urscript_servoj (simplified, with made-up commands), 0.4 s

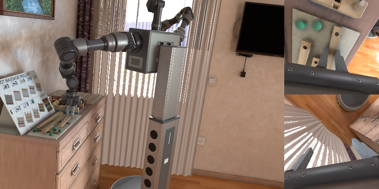R joints -12 132 2 133 -52 21 146, 344 -451 347, 0 0 -100, 0 100 0, 110. L joints 58 79 -103 117 -53 -25 -110, 270 491 25, -2 3 -100, -77 -63 0, 19. Torso joints 892. Base. Camera -1060 1475 601, 60 -76 -24, -76 -64 11
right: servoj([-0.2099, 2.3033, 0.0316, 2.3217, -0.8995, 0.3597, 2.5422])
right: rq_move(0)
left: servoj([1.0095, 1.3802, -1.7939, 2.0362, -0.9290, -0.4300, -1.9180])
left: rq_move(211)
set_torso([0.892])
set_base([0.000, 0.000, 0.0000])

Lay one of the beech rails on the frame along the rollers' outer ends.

right: servoj([-0.2102, 2.3031, 0.0312, 2.3206, -0.8995, 0.3600, 2.5411])
left: servoj([1.1074, 1.4272, -1.7158, 2.1427, -1.1178, -0.3758, -1.6697])
left: rq_move(255)
set_base([0.000, 0.000, 0.0002])
